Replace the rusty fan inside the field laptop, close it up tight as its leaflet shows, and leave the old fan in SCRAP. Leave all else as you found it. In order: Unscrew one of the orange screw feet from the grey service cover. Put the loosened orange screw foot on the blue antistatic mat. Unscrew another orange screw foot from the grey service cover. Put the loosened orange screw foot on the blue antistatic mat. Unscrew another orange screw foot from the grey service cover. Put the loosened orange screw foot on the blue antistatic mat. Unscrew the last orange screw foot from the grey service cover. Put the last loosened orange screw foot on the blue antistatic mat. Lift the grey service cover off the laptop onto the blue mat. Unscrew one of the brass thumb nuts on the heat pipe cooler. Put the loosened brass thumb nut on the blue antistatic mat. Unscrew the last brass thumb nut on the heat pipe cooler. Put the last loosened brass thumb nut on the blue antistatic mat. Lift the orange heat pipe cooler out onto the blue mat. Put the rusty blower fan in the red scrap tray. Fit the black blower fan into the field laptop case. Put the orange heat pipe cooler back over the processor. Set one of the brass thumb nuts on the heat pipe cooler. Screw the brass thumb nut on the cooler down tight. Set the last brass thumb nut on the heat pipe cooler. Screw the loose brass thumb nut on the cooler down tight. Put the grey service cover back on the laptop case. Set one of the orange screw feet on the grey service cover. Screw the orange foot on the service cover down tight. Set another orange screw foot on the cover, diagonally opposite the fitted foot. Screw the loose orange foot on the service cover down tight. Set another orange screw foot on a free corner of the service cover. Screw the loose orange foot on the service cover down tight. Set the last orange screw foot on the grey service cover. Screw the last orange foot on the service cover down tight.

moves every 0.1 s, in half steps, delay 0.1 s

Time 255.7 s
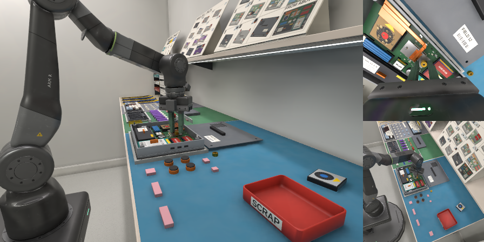C514 R493556424500600500582500443023e420453389

hold
R499498497500504500500
hold
R498498499501498498490
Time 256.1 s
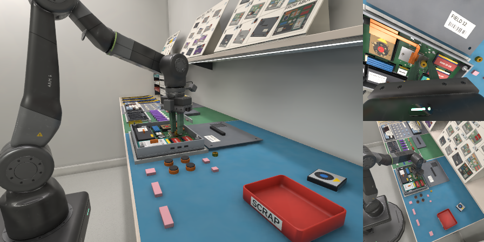C514 R493556424500600500575500434023e420453389

R498498499501494498500
R498498499500480500500
R501500498500442500500
R498500499500402500500
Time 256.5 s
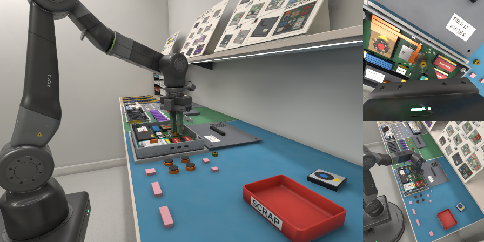C514 R493555424500600500587500450017e420453389

R498500499500382500500
R498500499500378500500
R498500499500378500500
R498500499500378500500
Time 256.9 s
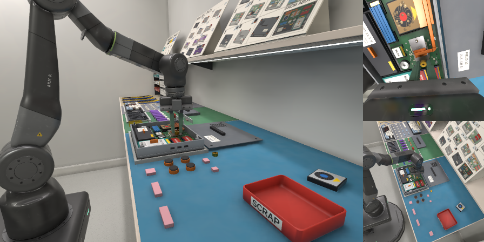C514 R493555424500600500594500535017e420453389

R498500499500378500500
R498500499500378500500
R498500499500378500500
R498500499500378500500
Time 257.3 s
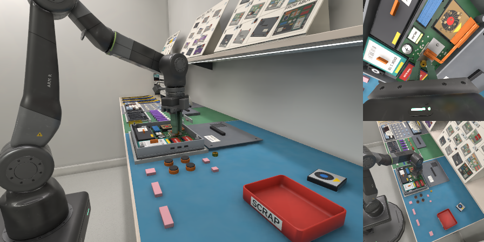C514 R494555424500600500532500595017e420453389

R498500499500378500500
R498500499500378500500
R498500499500378500500
R498500499500378500500
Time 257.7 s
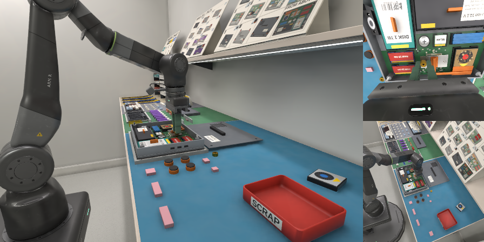C514 R494555424500600501446500584017e420453389

R498500499500378500500
R499500497498378499500
R499500497498378499500
R499500497500378500500
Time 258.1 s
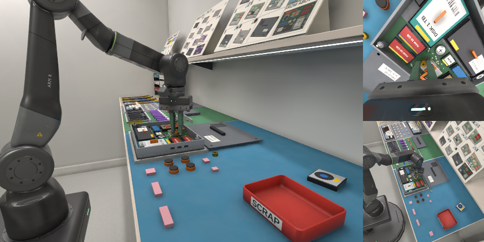C514 R493555424500600500401500510017e420453389

R499500497500378500500
R499500497500378500500
R499500497500378500500
R499500497500378500500
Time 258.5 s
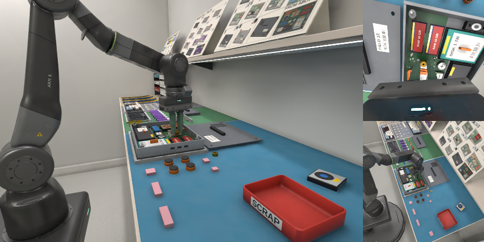C514 R493555424500600500430500429017e420453389

R501500498500378500500
R501500498501378498500
R501498498501378498500
R500498500501386498500
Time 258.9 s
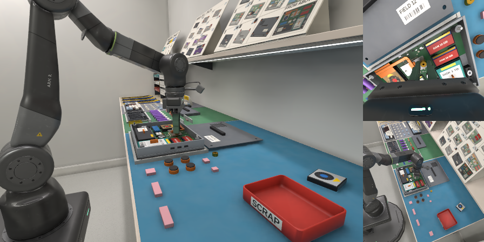C514 R493555424500600500512500401017e420453389

R500498500500428500500
R500498500500472500500
hold
hold
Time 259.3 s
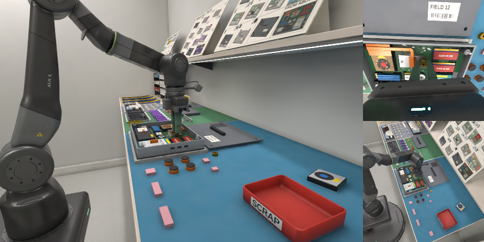C514 R493555424500600500543500410017e420453389

R500500500501506498510
R500500500501520498506
R500500500500560500500
R500500500500598500500
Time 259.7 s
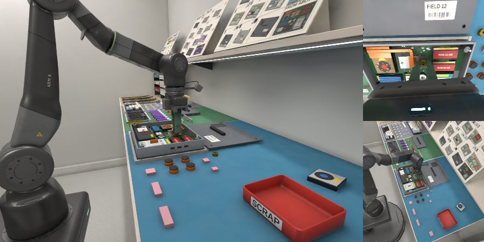C514 R493555424500600500524500403017e420453389

R501500498500618500500
R499500497500622500500
R498500499500622500500
R498500499500622500500
